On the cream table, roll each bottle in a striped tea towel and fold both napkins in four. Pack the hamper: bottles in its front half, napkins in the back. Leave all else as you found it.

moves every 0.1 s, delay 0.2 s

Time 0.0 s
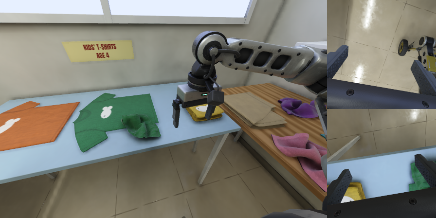C537 R525566317500600500405500470110e596523307 L362555235500600500595500530110e422501275 E482537

hold
E507499
E527497
E555493
E587489
E615485
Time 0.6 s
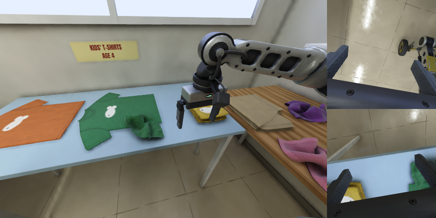C537 R534566314500600500402500479110e603523297 L364555248500600500598500521110e427501282 E488536

E637482
E651480
E657480
E654480
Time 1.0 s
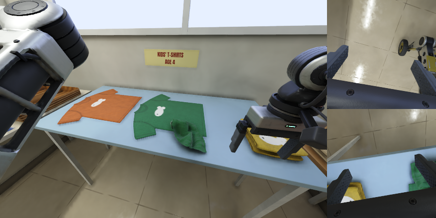C532 R574568283500600500406500534110e624525232 L395557317500600500594500466110e467503312 E519532

E643482
E623484
E596488
E563492
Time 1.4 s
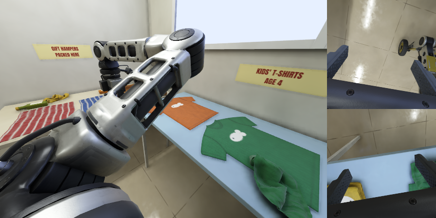C528 R593570228500600500445500583110e603526157 L469559362500600500555500417110e524505315 E556527

hold
hold
hold
hold
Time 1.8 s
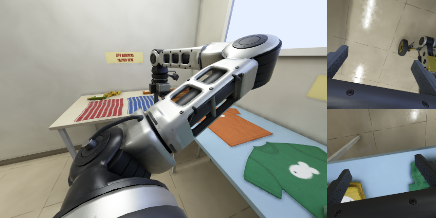C526 R591571208500600500464500593110e585527137 L499559365500600500536500407110e543505308 E569526

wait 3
E495500
E482500
E461500
E436500
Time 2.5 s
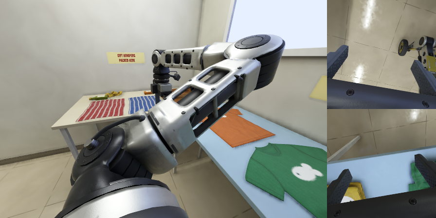C526 R591571210500600500462500592110e587527139 L496559365500600500538500408110e541506309 E567526

E411500
E388500
E368500
E351500
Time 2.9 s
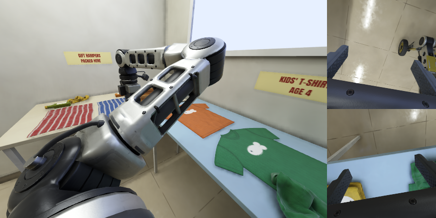C526 R592571241500600500433500574110e612527173 L450559356500600500567500426110e511506317 E548526

E338500
E328500
E323500
E323500
